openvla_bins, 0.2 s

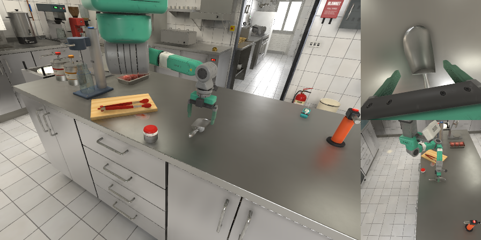R 98 -9 859, -5 86 51, 87 29 -41, 110. Base. Camera 493, 4 -86 -51

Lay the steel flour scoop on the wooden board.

128 131 130 128 128 128 255 128 128 128
